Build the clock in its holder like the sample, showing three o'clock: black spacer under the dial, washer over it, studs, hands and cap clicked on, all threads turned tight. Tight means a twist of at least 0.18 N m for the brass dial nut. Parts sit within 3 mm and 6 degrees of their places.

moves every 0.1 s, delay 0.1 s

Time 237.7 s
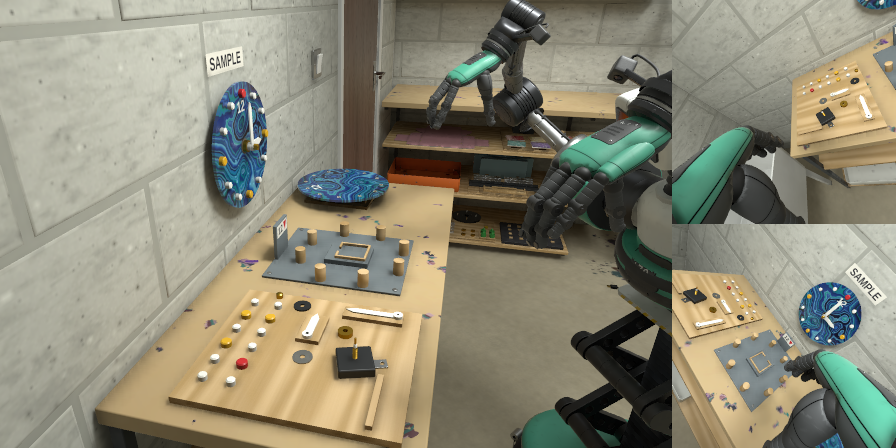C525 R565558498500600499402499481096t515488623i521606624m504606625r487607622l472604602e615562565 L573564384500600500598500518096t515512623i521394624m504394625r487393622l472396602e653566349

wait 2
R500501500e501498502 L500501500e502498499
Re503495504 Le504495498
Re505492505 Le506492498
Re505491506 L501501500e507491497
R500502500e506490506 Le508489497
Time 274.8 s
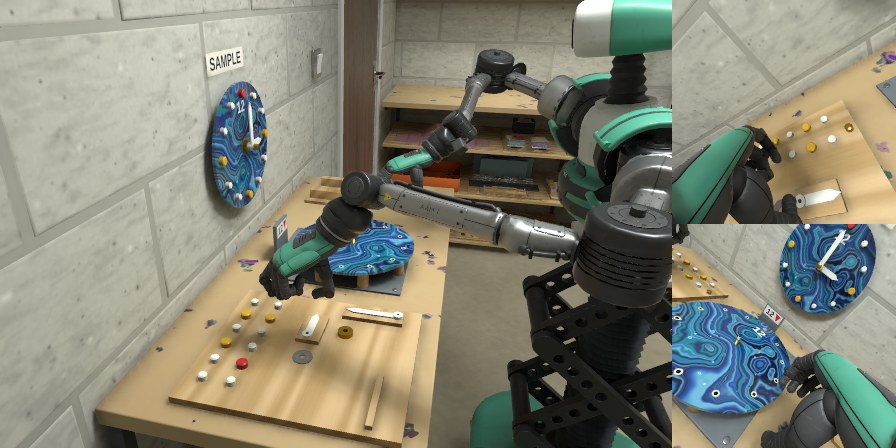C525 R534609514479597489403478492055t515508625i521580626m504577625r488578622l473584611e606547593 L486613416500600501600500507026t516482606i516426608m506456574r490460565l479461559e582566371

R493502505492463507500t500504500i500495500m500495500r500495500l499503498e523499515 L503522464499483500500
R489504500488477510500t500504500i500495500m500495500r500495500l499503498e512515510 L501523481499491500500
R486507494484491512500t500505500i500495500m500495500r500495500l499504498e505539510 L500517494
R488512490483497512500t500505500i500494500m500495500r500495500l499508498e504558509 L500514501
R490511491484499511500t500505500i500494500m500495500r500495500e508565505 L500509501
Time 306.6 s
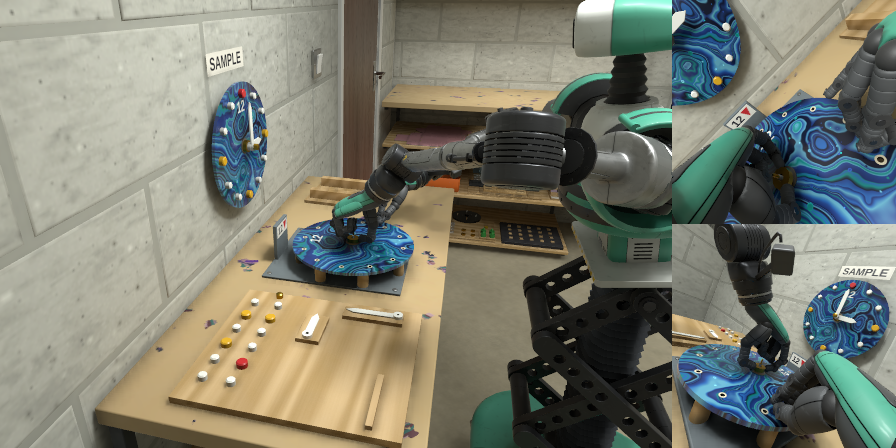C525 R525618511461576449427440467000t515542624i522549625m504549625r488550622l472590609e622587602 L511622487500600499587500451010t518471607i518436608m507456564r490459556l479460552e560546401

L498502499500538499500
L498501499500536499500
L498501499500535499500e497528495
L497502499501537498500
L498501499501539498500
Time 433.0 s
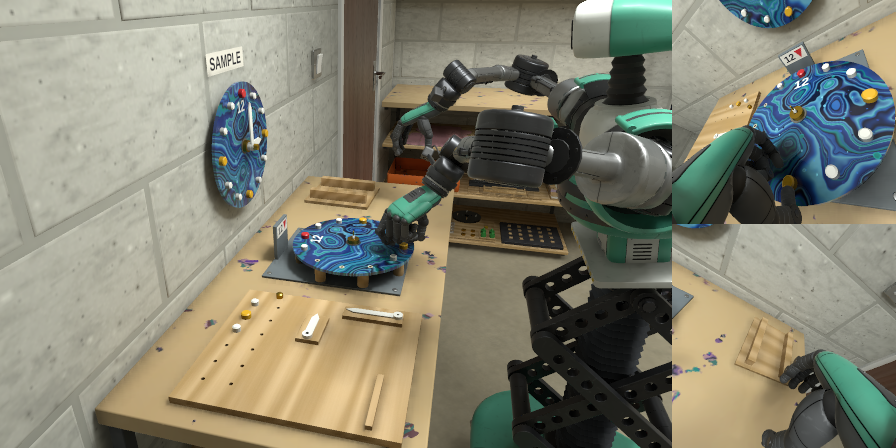C525 R550593563500600500413501550060t515509624i521584626m504585625r488585621l472587609e634552608 L535620480500600500596500528014t518473607i517434608m506456574r490461565l479461558e558546405

L496511499e498504502
L502513499
L505518499
L504519498
L502517498499500499500
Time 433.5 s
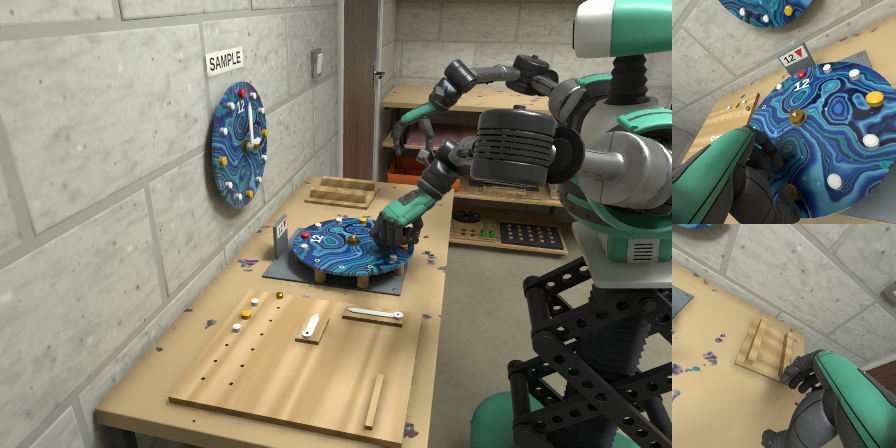C525 R550593563500600500413500550060t515509624i521584626m504585625r488585621l472587609e634552609 L533622480499600501596501528010t517470602i517433608m506456574r490460566l479461559e558547405

Lt501505507
Lt501507508
Lt501508509
L500509497t501502508i500503500
L501498497t501503506i501502499l500499500
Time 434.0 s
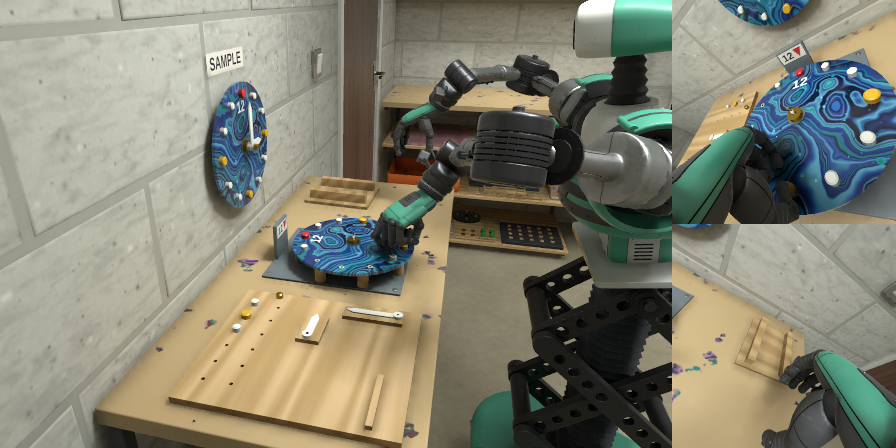C525 R550593563500600500413500550060t515509624i521584626m504585625r488585621l472587609e634552609 L534622480500600501596500528009t517469600i517434608m506456574r490460566l479461559e558547405

L493490492t501501504i501504498m500500497r500500497l500499498
L478487482t500499501i501505498l501500497
L465488471t500496499i500505499m500500497r500500497l501499497e514498472
L456494463t500496499i500504500m500500497r500500497l501499498e515501472
L451498460t499502501i499497502m500500502r500500502l500500503
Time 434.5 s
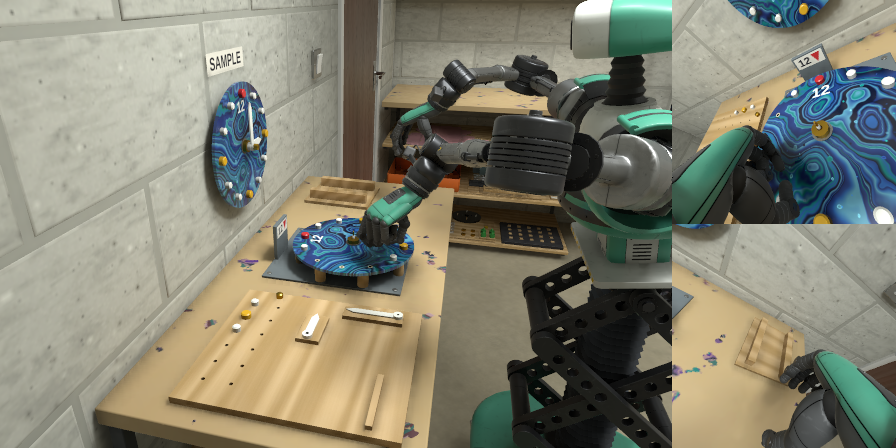C525 R550593563500600500413500550060t515509624i521584626m504585625r488585621l472587609e634552608 L523618471500600500596500528004t518467605i518440606m506457570r490460562l479460556e561546398

L449501460m500501504r500500502
L449503459l500501503
L449502459t500501501m500500502r500500502e507506490
L450501460500500500500m500499501
L450500460
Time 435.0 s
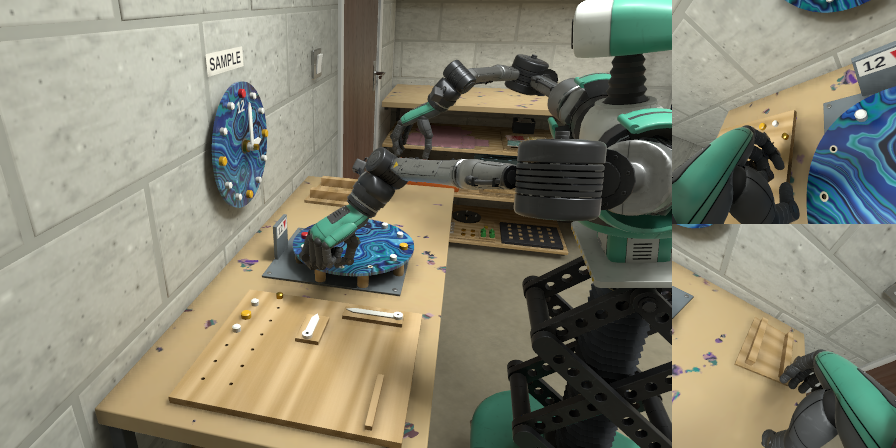C525 R550593563500600500413501550060t515509624i521584626m504585625r488585621l472587609e634552608 L496618449501600500596499528007t517469606i518437608m506457574r490460565l479461559e567550387

L450501460
L449502460
L449502461e489505513
L450504461e486506518
L459511469
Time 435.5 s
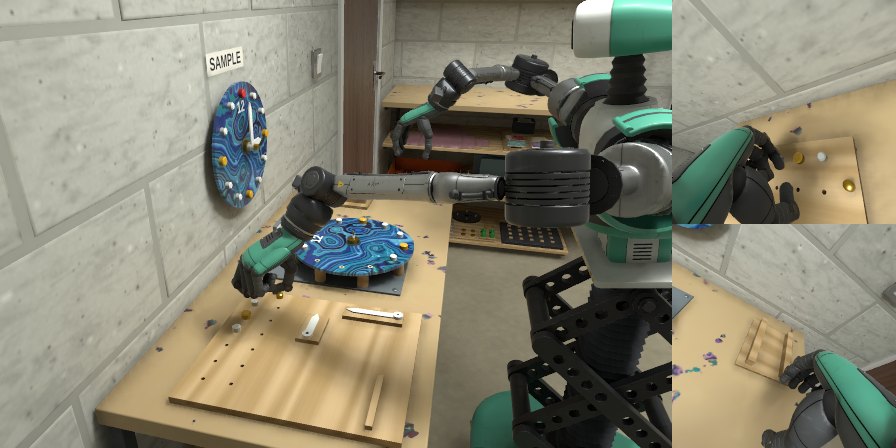C525 R550593562500600500413500550060t515509624i521584626m504585625r488585621l472587609e634552608 L469619427501600500596499528008t517469606i518436608m506457574r490460566l479461559e565553389

L475523482
L489529493
L497523499
L500512501500500500500
L501505501
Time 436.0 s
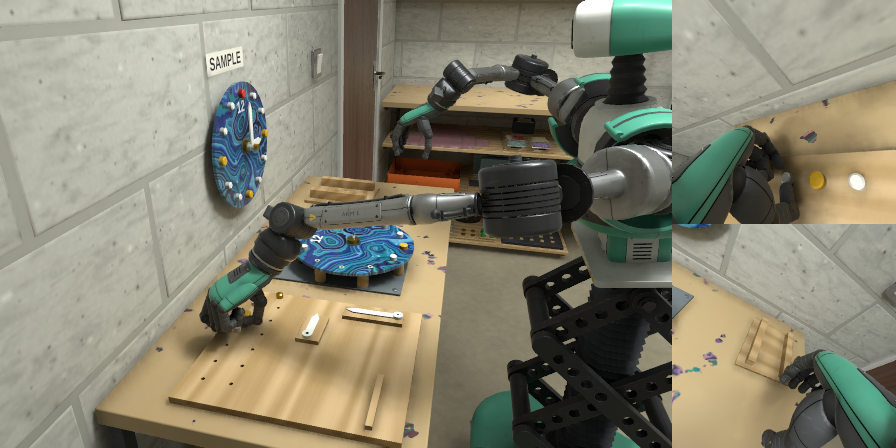C525 R550593563500600500413501550060t515509624i521584626m504585625r488585621l472587609e634552608 L459630420500600500596500528008t517469606i518436608m506457574r490460566l479461559e560560396

hold
hold
L500499501
L499499501
hold
hold
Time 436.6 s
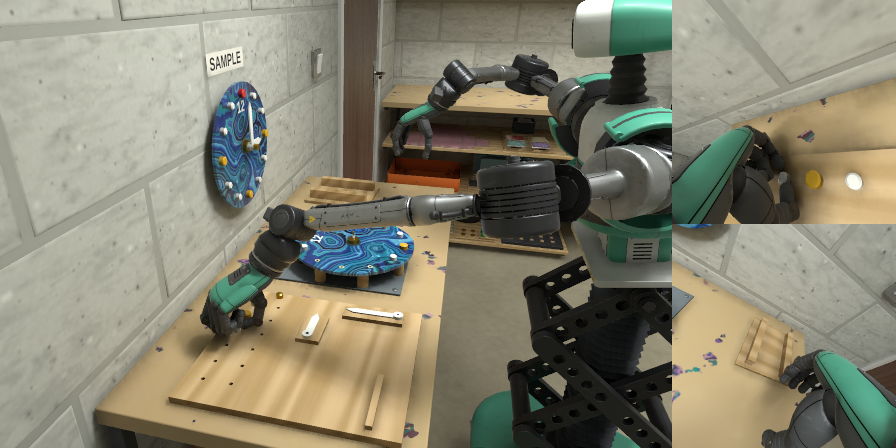C525 R550593563500600500413501550060t515509624i521584626m504585625r488585621l472587609e634552608 L459630420500600500596500528008t517469606i518436608m506457574r490460566l479461559e560560396

hold
Lt500495500i500505500
hold
Li501505500
Lt500503500
L500500500t500500499i500502499
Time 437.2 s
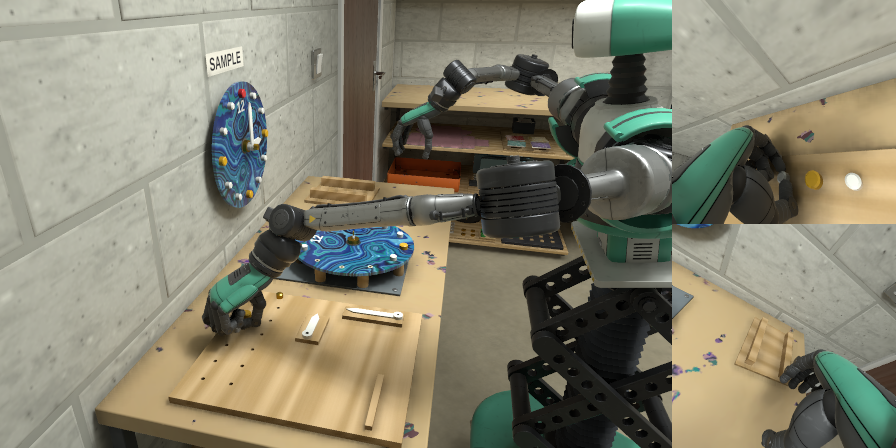C525 R550593563500600500413500550060t515509624i521584626m504585625r488585621l472587609e634552608 L459630420500600500596500528003t517466607i518440608m506457574r490460566l479461559e560560396

Lt501497497i501504497m500500497r500500498l500499498
Lt501495497r500500497l501500497
Lt501495498i501505498m500500497l501500497
L500497500m500500497r500500497l501500497
L500492500t500495498m500500497r500500497
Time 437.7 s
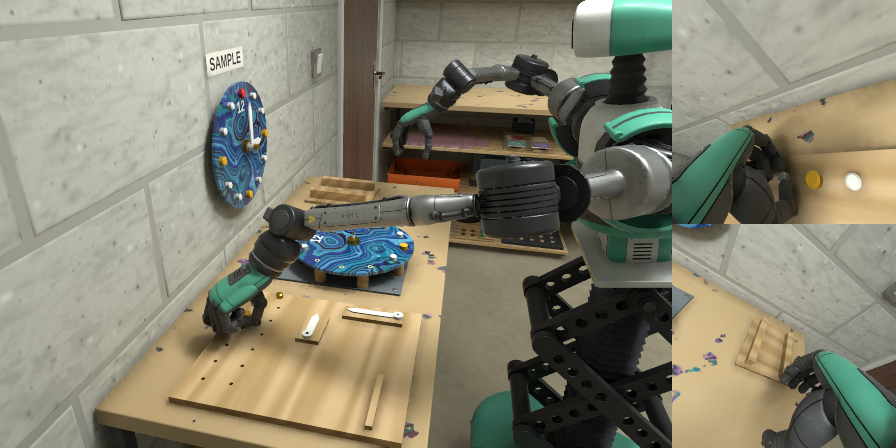C525 R550593563500600500413501550060t515509624i521584626m504585625r488585621l472587609e634552608 L459630420500600500596500528002t518466606i519442607m506457571r491460563l479461556e560560396

L501481501m500500497l500500498
L502469501m500500497r499500497l500500498e504485496
L513466509
L532473522m500500497r500499498l500499498
L547485532500499500500
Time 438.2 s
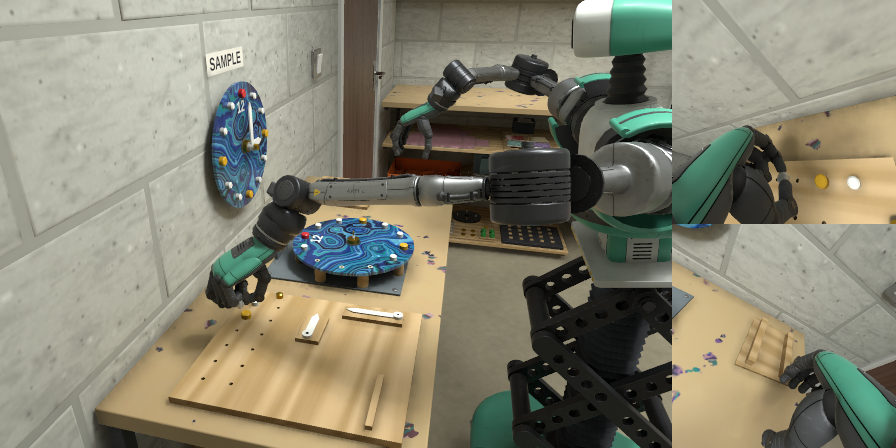C525 R550593563500600500413501550060t515509624i521584626m504585625r488585621l472587609e634552608 L463618423500600500596500528002t517466606i519442608m506456566r490460559l479460553e562555394

L553494536
Re501500500 L555500537500500500500t501495498m500499498r499499499l500499499e512493486
L555502538
L555502538
L555501538m500499500r500499499l500499499
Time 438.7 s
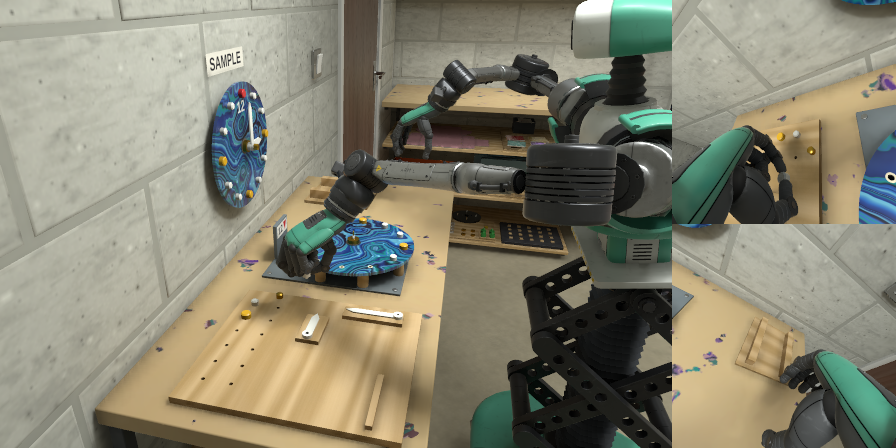C525 R550593563501600500413501550060t515509624i521584626m504585625r488585621l472587609e634552608 L491616442499600500596501528003t518466606i519442608m506455563r490459557l478459551e569551385

L554501537e498495504
L552501536500500500500e494493510
L542505530e493494510
L527511519e493498509
L513512509
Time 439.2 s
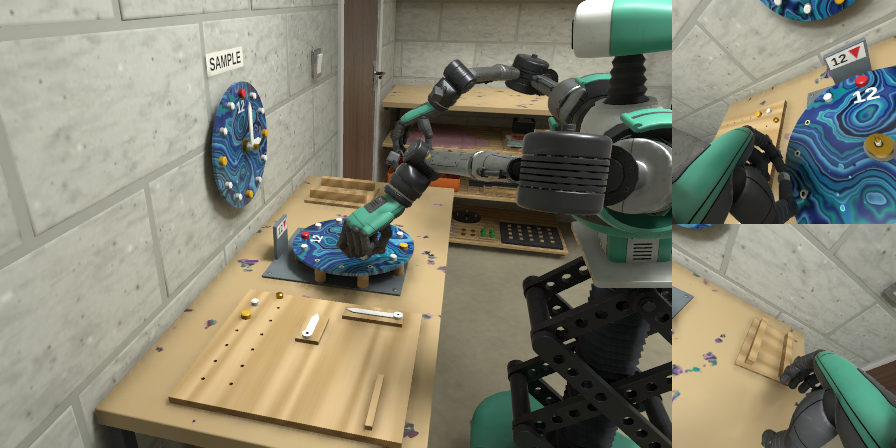C525 R550593563500600500413501550060t515509624i521584626m504585625r488585621l472587609e634551608 L516617460499600500596501528003t518466606i519442608m506455563r490458556l478458551e568548387

L505507503
hold
hold
L500499500
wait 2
L500502500
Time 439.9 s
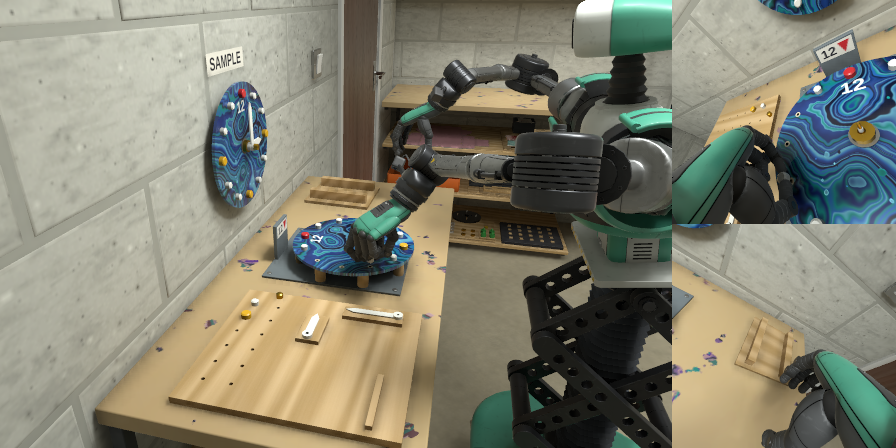C525 R550593563500600500413501550060t515509624i521584626m504585625r488585621l472587609e634551608 L518620461500600500596500528003t518466606i519442608m506455563r490458556l478458551e566549389

L500505500
L500507500
L500507500
L500504500
hold
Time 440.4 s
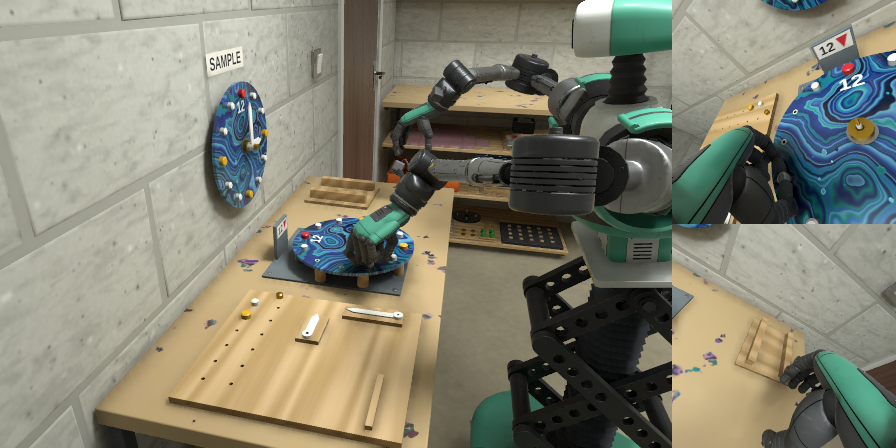C525 R550593563500600500413501550060t515509624i521584626m504585625r488585621l472587609e634551608 L518622461500600500596500528003t518466606i519442608m506455563r490458556l478458551e566550389

hold
Lt500498499i500503499
Lt500501500i500501500
Li500499500
Lt500502500i500498500
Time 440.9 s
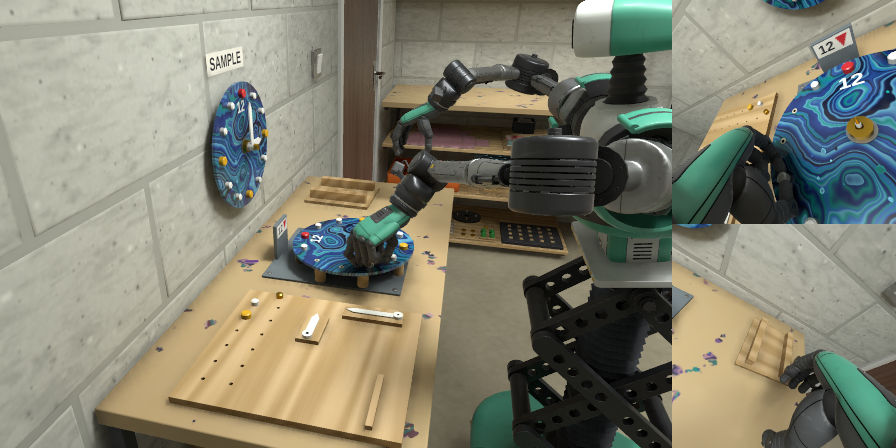C525 R550593563500600500413501550060t515509624i521584626m504585625r488585621l472587609e634551608 L518623461500600500596500528004t518467606i518442608m506455563r490458556l478458551e566550389

Lt500502500i500497500
Lt500503500i500497500
Lt500503500i500496500m500500501r500500501l500500501
Lt500501500i499497500m500501505r500501504l500502504
Lm500502507l500501503
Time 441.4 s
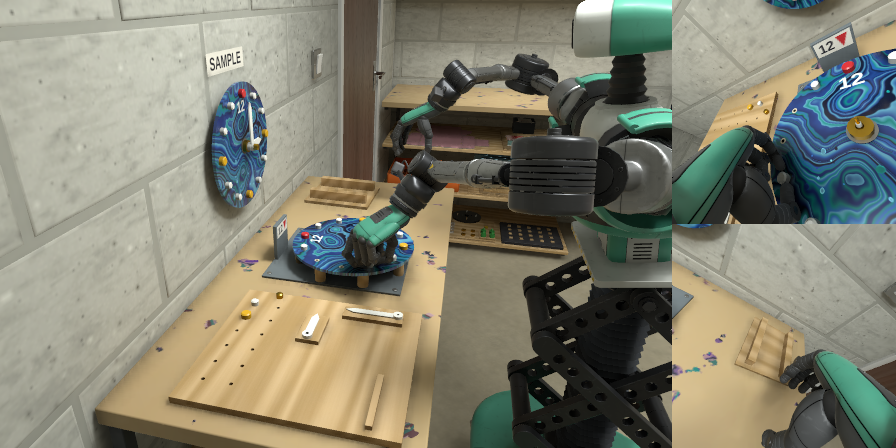C525 R550593563500600500413501550060t515509624i521584626m504585625r488585621l472587609e634551608 L518623461500600500596500528010t518471606i518437608m506455564r490458557l478458551e566550389

Lm500502508r500501507l501502505
Lm500500506l500500503
L500499500r500500504l500500502
L499496499r500500502l500500502
L497490499m500500501
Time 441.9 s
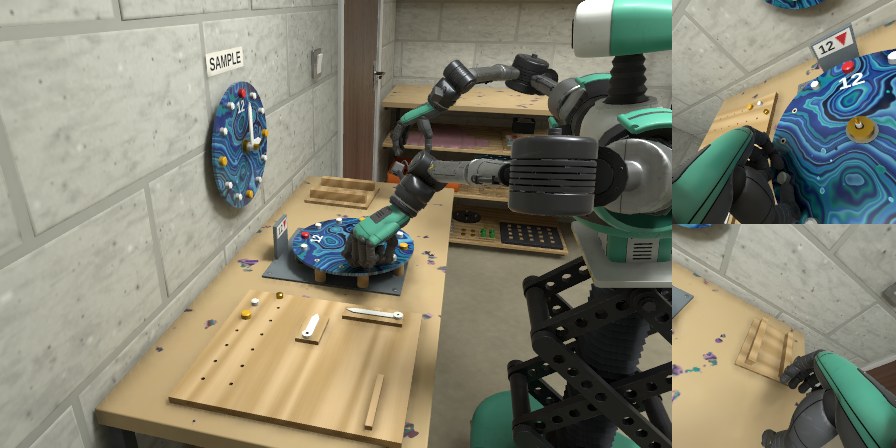C525 R550593563500600500413501550060t515509624i521584626m504585625r488585621l472587609e634551608 L518623461500600500596500528010t518470606i517435608m506456573r490460565l478460557e566550389

L493490498
L488497497l501500501
L489505498
L497511499l501501501
L503514500
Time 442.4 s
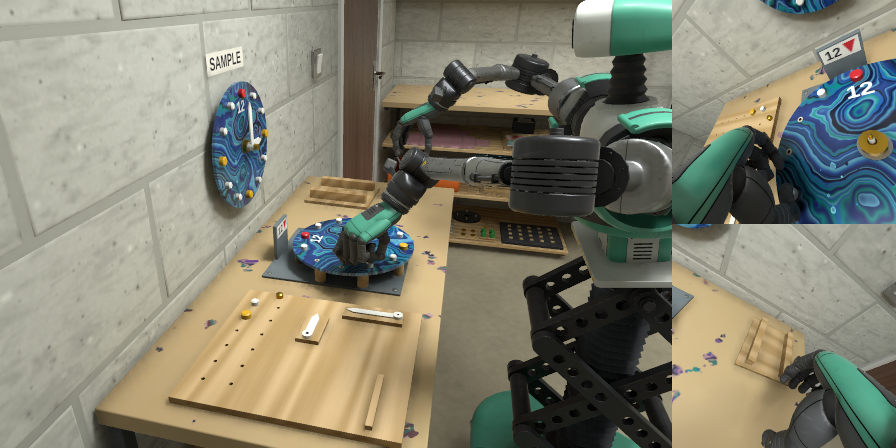C525 R550593563500600500413500550060t515509624i521584626m504585625r488585621l472587609e634551608 L514621460500600500596500528009t517470605i517435608m506456574r490460566l479460559e566550389

L505518499t500502502e498502501
L504519498
Lt501506506
Lt501508508
L501515497t501509510
Lt501510511
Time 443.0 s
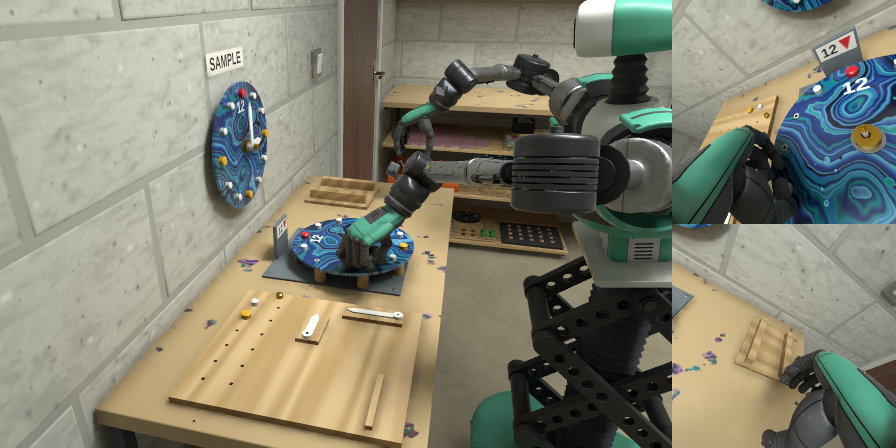C525 R551593563500600500413500550060t515509624i521584626m504585625r488585621l472587609e634551608 L515623461499600501596501528005t517466599i517435608m506456574r490460566l479461559e566550389

L501509497t501511511
L501500497t501513511
L494492493t501515511
L482488487t500515508
L467490480t499511505
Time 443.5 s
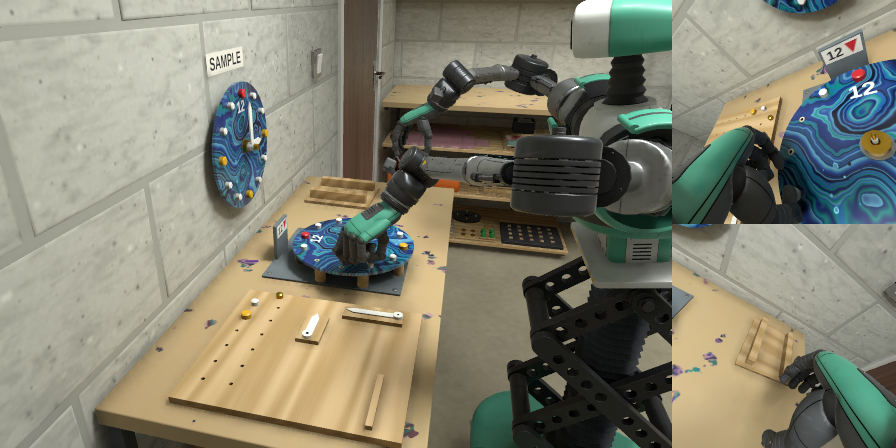C525 R550594563501600500413501550060t515509624i521584626m504585625r488585621l472587609e634551608 L513620459500600500596500528015t519476610i517435608m506457574r490460566l479461559e567549388

L454495474500500500500t499499499
L448500471t499493496e499501502
L446501470t499492496
L446501470t500495497
L446502470
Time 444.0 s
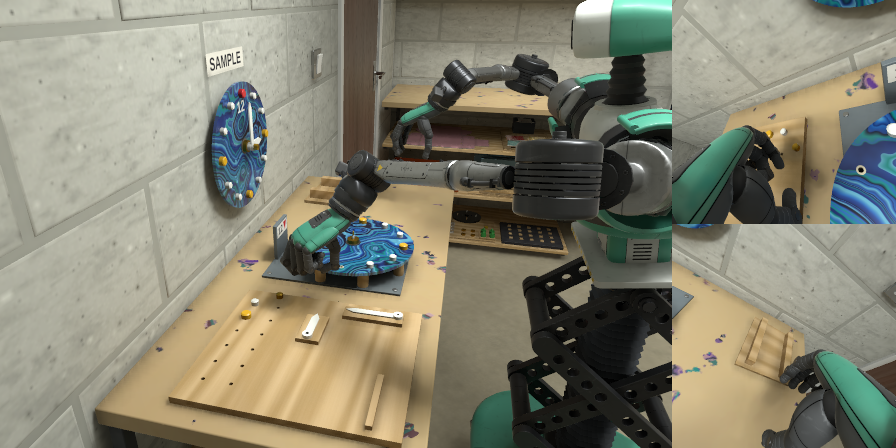C525 R550593563500600500413500550060t515509624i521584626m504585625r488585621l472587609e634551608 L487618445501600500596499528014t517475609i517435608m506456574r490460566l479461559e567550388

L447503470t500498499
L448506471t500498499
L459514477e485510521
L477524488e489510516
L491526496
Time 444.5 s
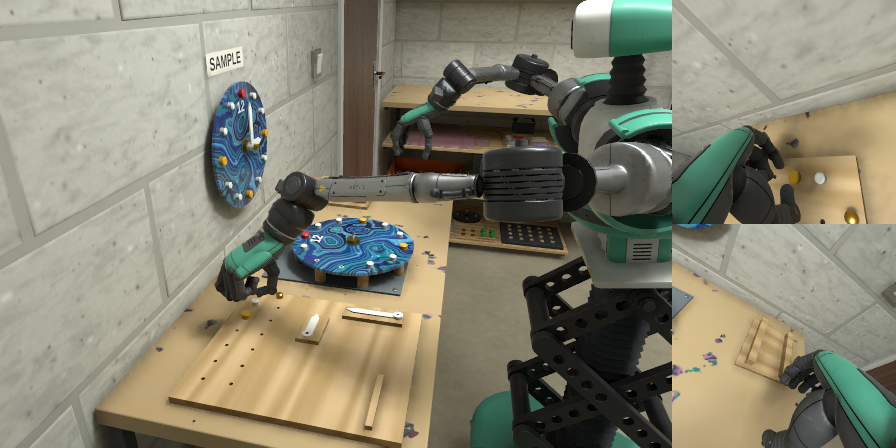C525 R550593563500600500413500550060t515509624i521584626m504585625r488585621l472587609e634551608 L462623430501600500596499528010t517471607i517435608m506456574r490460566l479461559e560555396

L498521499
L500512499500500500500
hold
hold
hold
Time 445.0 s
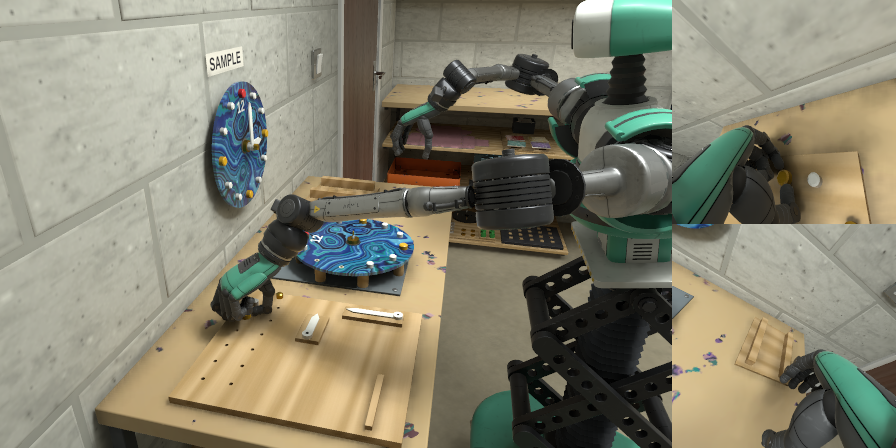C525 R550593563500600500413500550060t515509624i521584626m504585625r488585621l472587609e634551608 L461630430500600500596500528010t517471607i517435608m506456574r490460566l479461559e558559399

hold
Lt500498500i500503500
Lt500496500i501505500
Li501505500
Lt500501500i501505500
Lt500500499i500502499
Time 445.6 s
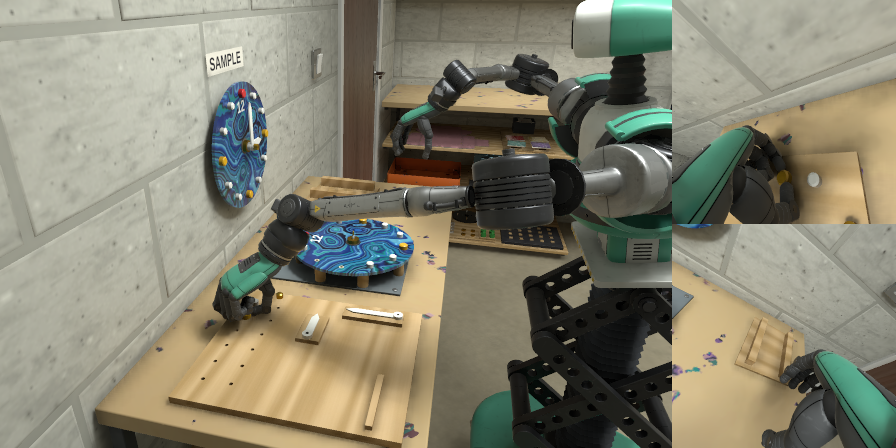C525 R550593563500600500413501550060t515509624i521584626m504585625r488585621l472587609e634551608 L461630430500600500596500528006t517469607i518439609m506456574r490460566l479461559e558559399

Lt500497497i500503497m500500498r500500498l500500498
L500499500t501493497i501504497m500500497r500500497
L500495501t501495498m500500497r500500497l501500497
L500488501t501495499i501506498m500500497r500500497
L501477500t500495498m500500497r500500497l501499497
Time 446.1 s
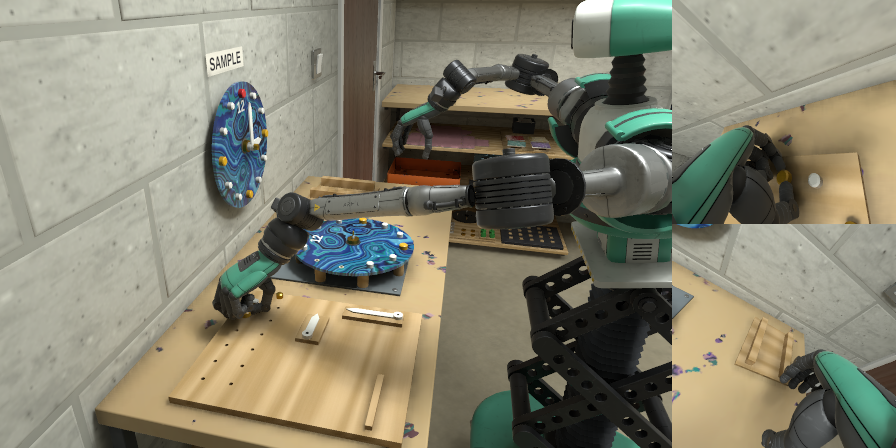C525 R550593563500600500413501550060t515509624i521584626m504585625r488585621l472587609e634551608 L461629430500600500596500528005t518468606i519440608m506456571r490460563l479461557e559559399

L504469502500499500500m500500497r500500497
L519470513500498500500
L535476525500497500500i501506497m500500497r500499497l500500498e510483487
L545487532500497500500e510484488
L550497535500497500500m500500497l500500498e507489492
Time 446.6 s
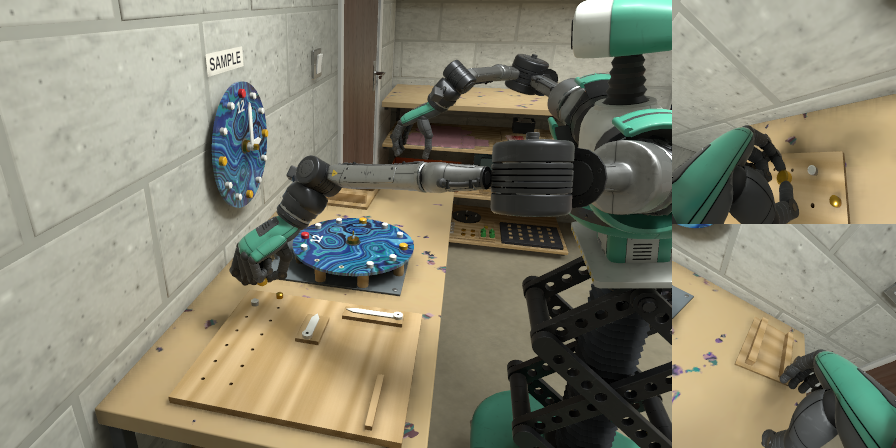C525 R550593562501600500413501550060t515509624i521584626m504585625r488585621l472587609e634551608 L471616437500600500595500531005t518468606i518440608m507456566r490459559l479460553e562552394

L552501537e505494494
L551502537500498500500m500499498r499499499l500499499e502494501
L549503535500497499500e499494504
L545504531e497495507
L531507522500499499500r500499499l500499499
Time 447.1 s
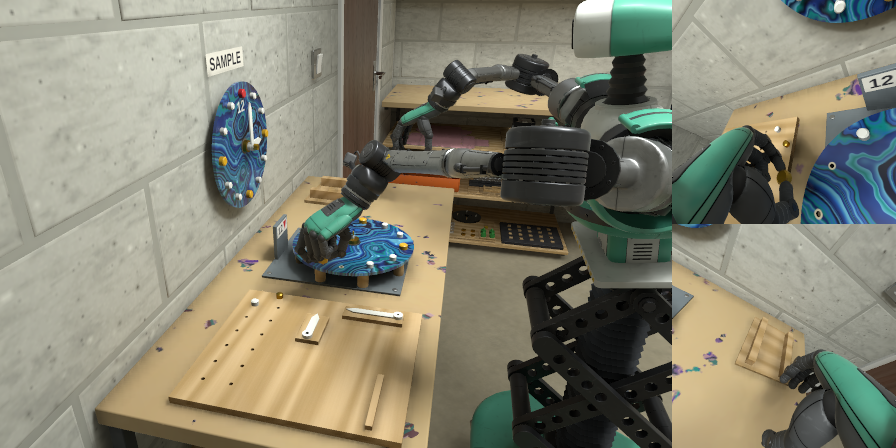C525 R550593563501600500413501550060t515509624i521584626m504585625r488585621l472587609e634551608 L498616456499600500593501536006t518468606i518440608m506455563r490458557l479459551e564548392

L517512512
L507510504
L502504501
hold
hold
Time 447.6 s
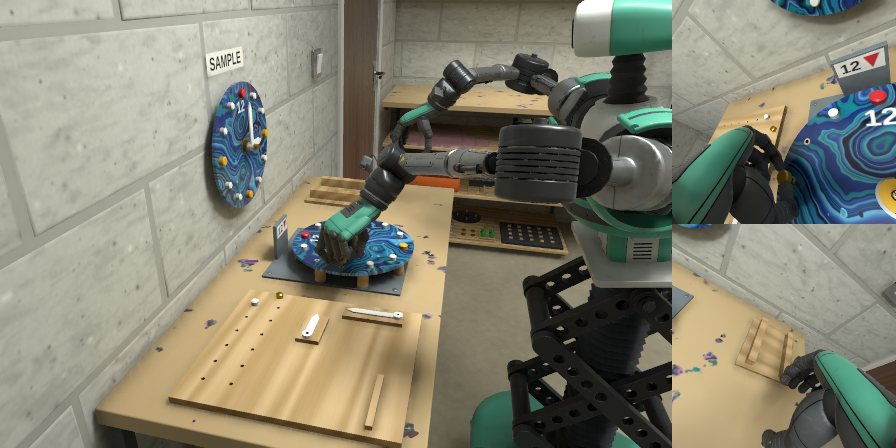C525 R550593562500600500413501550060t515509624i521584626m504585625r488585621l472587609e634551608 L504620460500600500593500536006t518468606i518440608m506455563r490458556l478458551e563548394

hold
L500503501
L500506501
L500507501
L500506500
L500504500
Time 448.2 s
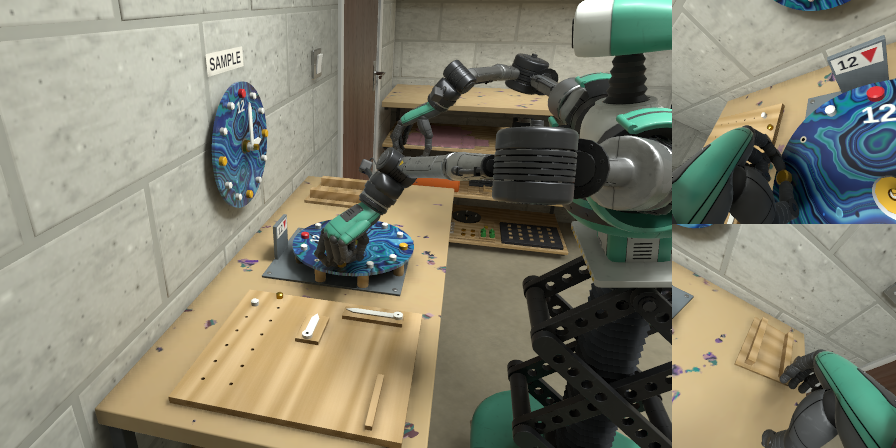C525 R550593563500600500413501550060t515509624i521584626m504585625r488585621l472587609e634551608 L504622461500600500593500536006t518468606i518440608m506455563r490458556l478458551e562549395

hold
hold
hold
Lt500498499i500503498
Lt500500501i500501500
Lt500501500i500499500
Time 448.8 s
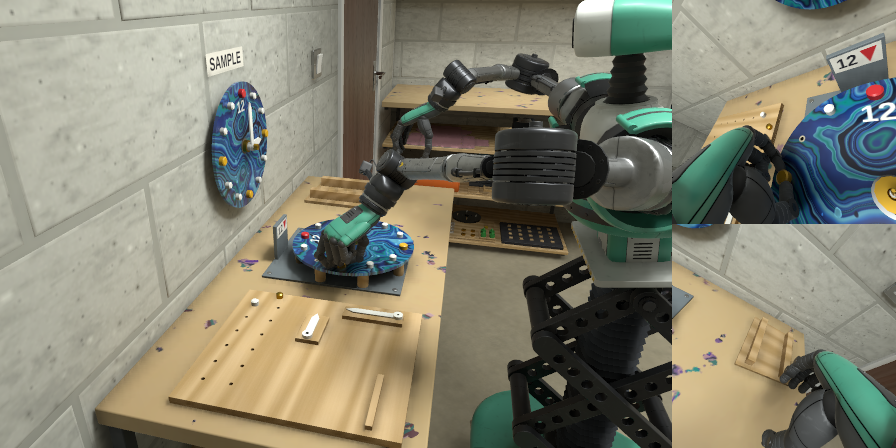C525 R550593563500600500413501550060t515509624i521584626m504585625r488585621l472587609e634551608 L504623461500600500593500536006t518468606i518439608m506455563r490458556l478458551e562549395

Lt500502500i500498500
Lt500503500i500498500
Lt500503500i500497500
Lt500503500i500495500m500500501r500500501l500500501
Lm500501503r500501502l500501502
Lm500501504l501502502
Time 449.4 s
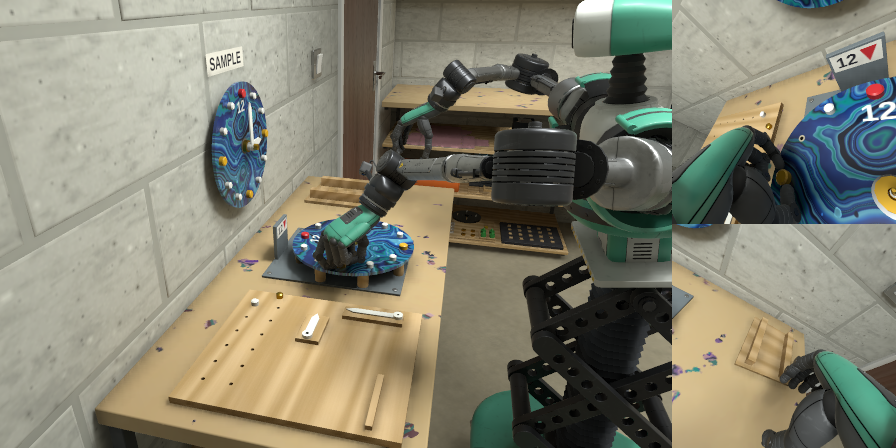C525 R550593563500600500413501550060t515509624i521584626m504585625r488585621l472587609e634551608 L504623461500600500593500536012t518472607i518435608m506455563r490458556l478458551e562549395

Li499500500m500501506r500500502l500501502
L499499500m500500506r500501506l501502503
Lm500500505l501501505
L499496499m500500504r500500504
L497490499r500500502l500500503
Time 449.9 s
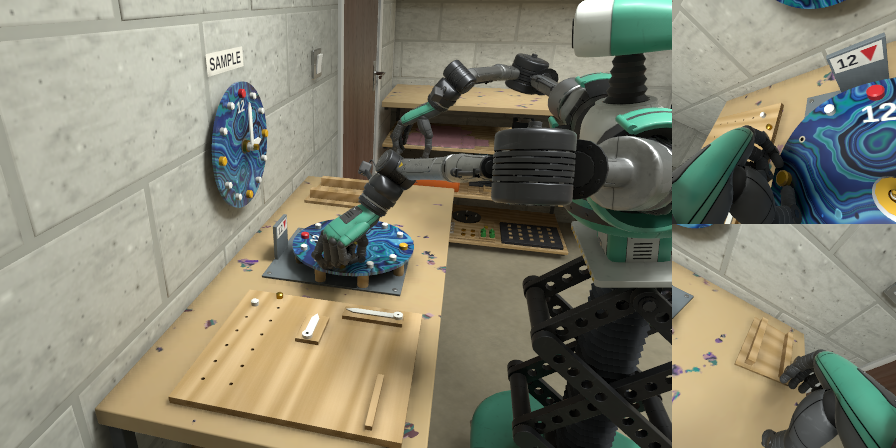C525 R550593563500600500413501550060t515509624i521584626m504585625r488585621l472587609e634551608 L504623461500600500593500536014t518473607i517433608m506457572r490460563l479461556e562549395

L492490498r500500502
L486496496l500500502
L488505496
L496511498
L503514500e498503502
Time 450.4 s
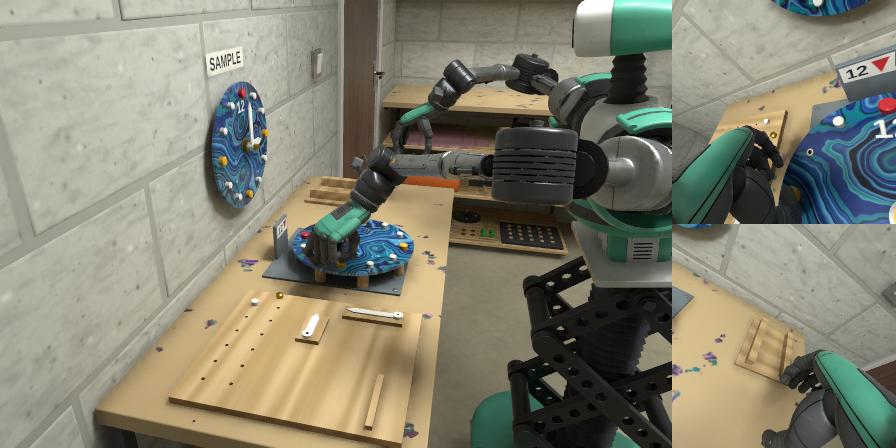C525 R550593563500600500413500550060t515509624i521584626m504585625r488585621l472587609e634551608 L499621459500600500593500536014t517473606i517433608m506457574r490459566l479461560e562549395

L506519500e498503502
L505520499
hold
Lt501507507
Lt502508508
Lt502510509
